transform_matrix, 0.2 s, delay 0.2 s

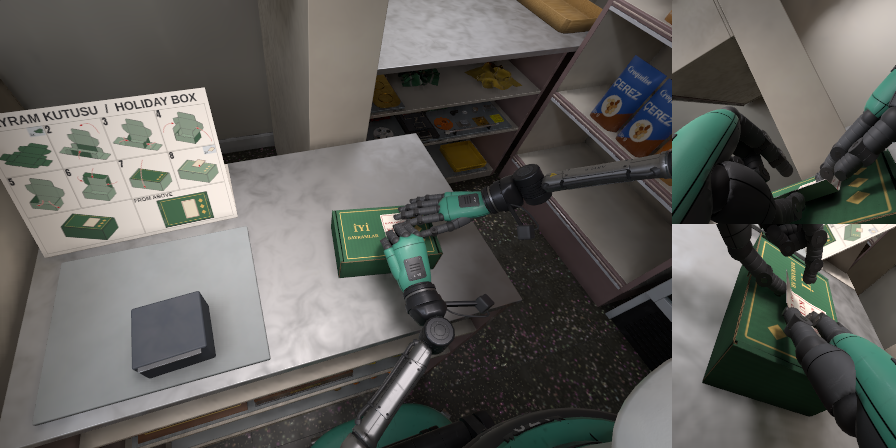R 491 -189 43, 4 13 -99, 40 91 13, 31, tips 56 104 74, 27 144 96, 5 156 99, -18 146 96, -40 123 85. L 480 -76 103, 81 -16 -57, -58 -9 -81, 8, tips 15 -30 124, 15 -62 125, 7 -44 74, -10 -40 66, -21 -39 60. Base. Camera 148 205 696, 54 -21 -81, -29 -95 5
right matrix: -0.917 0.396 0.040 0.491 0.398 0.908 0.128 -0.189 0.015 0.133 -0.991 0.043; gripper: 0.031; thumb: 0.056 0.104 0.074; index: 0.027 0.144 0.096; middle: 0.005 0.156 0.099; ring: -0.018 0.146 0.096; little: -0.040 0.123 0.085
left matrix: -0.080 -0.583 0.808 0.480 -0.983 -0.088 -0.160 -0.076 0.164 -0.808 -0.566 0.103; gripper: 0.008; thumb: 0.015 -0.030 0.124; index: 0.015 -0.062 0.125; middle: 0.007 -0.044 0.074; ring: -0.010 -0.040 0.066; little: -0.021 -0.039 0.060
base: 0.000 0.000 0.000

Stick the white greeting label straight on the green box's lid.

right matrix: -0.916 0.400 0.017 0.490 0.400 0.912 0.097 -0.191 0.023 0.096 -0.995 0.032; gripper: 0.016; thumb: 0.056 0.104 0.075; index: 0.027 0.141 0.099; middle: 0.002 0.147 0.109; ring: -0.017 0.143 0.099
left matrix: -0.079 -0.585 0.807 0.481 -0.983 -0.087 -0.160 -0.076 0.164 -0.806 -0.568 0.102; gripper: 0.006; thumb: 0.015 -0.031 0.124; index: 0.016 -0.062 0.126
